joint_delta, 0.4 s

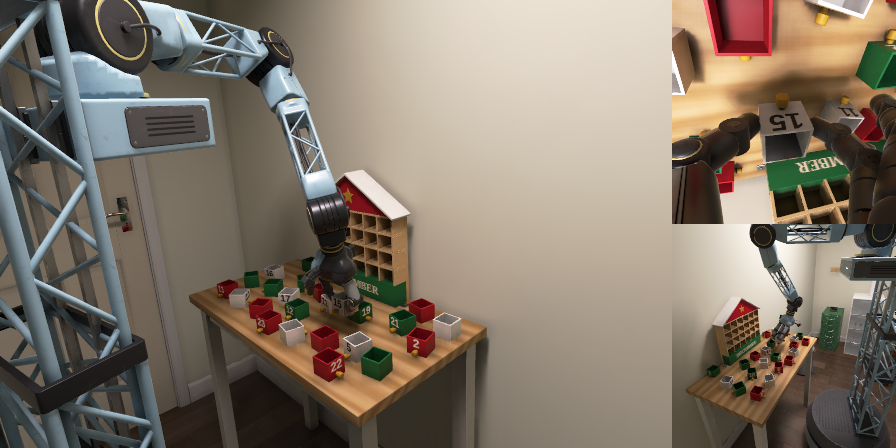R joints -14 84 -31 122 -42 -57 -24, 522 -103 90, 31 15 -94, 24 94 23, 47, tips 0 -36 176, 30 95 175, 0 34 178, -30 98 176. Torso joints 853. Camera -295 -697 562, 78 57 -25, 57 -82 -7

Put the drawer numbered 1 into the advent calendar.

R515558516446524501486485t500506499i500500500m500491498
